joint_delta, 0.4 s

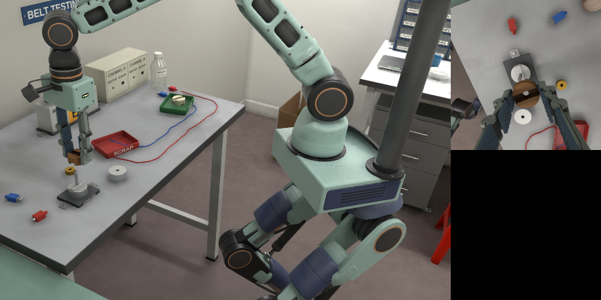R joints 19 39 17 77 -11 65 -43, 604 -85 115, 0 0 -100, 67 -74 0, 43. Torso joints 221. Base. Camera 576 816 659, -30 -80 -52, -95 31 6

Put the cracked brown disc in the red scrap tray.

R606472531548490486279495 B500500500
